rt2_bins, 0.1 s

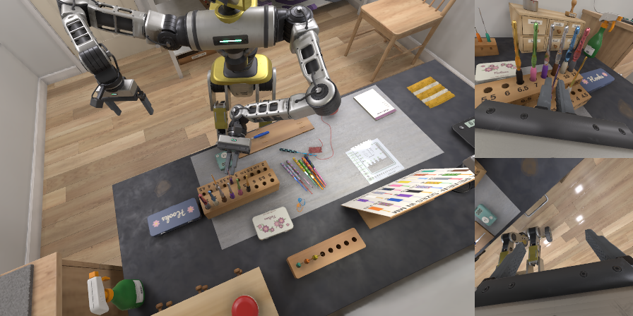R 323 -336 254, 0 0 -100, 0 -100 0, 110. L 488 -5 121, 94 -15 -31, -16 -99 -1, 10. Base. Camera 822 113 835, -47 -12 -87, -6 99 -10

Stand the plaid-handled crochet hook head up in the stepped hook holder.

0 128 128 128 128 128 128 0 123 131 130 127 133 131 232 128 128 128
